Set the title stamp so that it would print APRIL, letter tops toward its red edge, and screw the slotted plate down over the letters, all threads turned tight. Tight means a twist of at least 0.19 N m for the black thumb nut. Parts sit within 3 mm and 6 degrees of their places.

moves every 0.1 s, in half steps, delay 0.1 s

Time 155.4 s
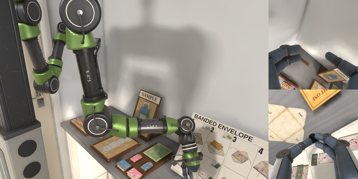C521 R549665419511599507486495599006t500488644i512512646m488511646e456595416 L431555592548563562588463469051t500534631i512467633m488467633e376593509

R383490611522538500500 L496474510514500486500
R383492611524536502500
R383492611524534502500 L498498500502500498500
R383490609524532504500
R383490609524530506500
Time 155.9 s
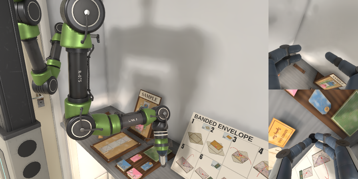C521 R523662444515597519513479597006t500488644i512512646m488511646e442594409 L431552594551556565585460467051t500534631i512467633m488467633e375594508

R383488609524528506500
R381488607524528508500
R381486607524526508500
R381486607522524510500
R379484607522522512500
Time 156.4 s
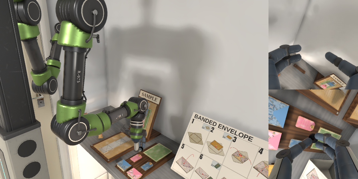C521 R498659468517593531534465587006t500488644i512512646m488511646e440593399 L431552594551556565586460467051t500534631i512467633m488467633e375594508

R379482607520522512500
R379478605518522514500
R381476605514522516500
R381474607512522518500
R381472607508522518500
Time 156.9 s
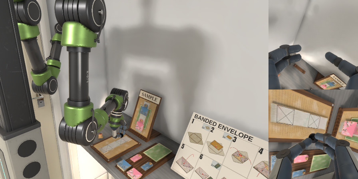C521 R472655491515591539551459576006t500488644i512512646m488511646e449594400 L431552594551556565586460467051t500534631i512467633m488467633e375594508

R381468607506522520500
R381464607502520520500
R383462607498520522500
R383460609494520522500
R385456609492520520500
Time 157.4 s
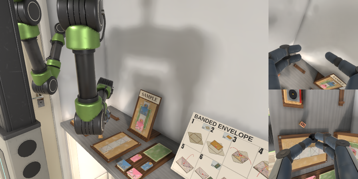C521 R446647515509592537568467566006t500488644i512512646m488511646e454595420 L431552594551556565586460467051t500534631i512467633m488467633e375594508

R385452607488518518500
R385446607484516516500
R387442605480512514500
R389438605476510510500
R393436601472508508500
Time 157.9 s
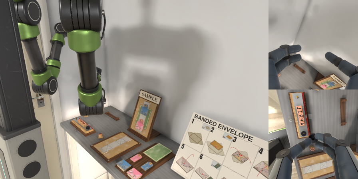C521 R421637538503597524578483560006t500488644i512512646m488511646e448588451 L431552594551556565586460467051t500534631i512467633m488467633e375594508

R397434597468506506500
R405438587470504504500
R417446575474504502500
R442470552482502502500
R466494528488502502500
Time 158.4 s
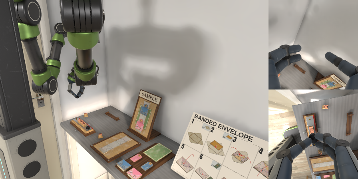C521 R401625557501600502581498559006t500488644i512512646m488511646e436566482 L430552594551556565586460467051t500534631i512467633m488467633e375594508

R486510508
R496512500
hold
hold
hold
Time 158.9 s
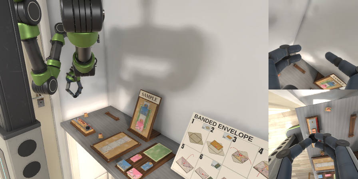C521 R399627559501600500581500559006t500488644i512512646m488511646e435562486 L431552594551556565586460467051t500534631i512467633m488467633e375594508

hold
hold
hold
R502498492 L502496494
hold
L500498494
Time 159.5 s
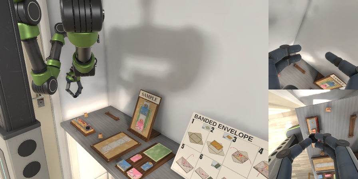C521 R399627558500600500581500559006t500488644i512512646m488511646e435562485 L431552594551556565586460467051t500534631i512467633m488467633e375594508

hold
hold
L500498496
hold
R502506496e500504502 L500504496e500506502
R502518496e500516502 L500516496e500518502
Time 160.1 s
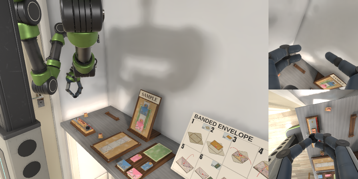C521 R399627558500600500581500559006t500488644i512512646m488511646e435562485 L431553594551556565586460467051t500534631i512467633m488467633e375594508

R500532496e500532502 L500532496e500534502
R500546498e500542504 L500546496e500546500
R500558498e498546504 L500558498e498552494
R500560498e500546504 L500560498e498554492
R500556496e500548504 L500558496e498552494
